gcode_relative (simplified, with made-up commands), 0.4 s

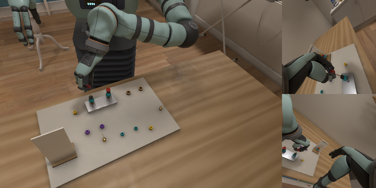R 435 -171 1135, 0 0 -100, 100 0 0, 81, tips 13 -10 103, 18 89 104, 3 90 105. L 493 -52 979, 0 0 -100, -82 57 0, 8, tips 13 -29 105, 20 -49 106, 6 -51 106. Camera 895 31 1401, -63 14 -76, 13 99 8

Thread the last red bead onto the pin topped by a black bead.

T1 G91 G1 X0.0 Y0.1 Z0.0
T2 G91 G1 X-0.7 Y1.9 Z-8.6 A0.0 B0.0 C0.0 S0.0
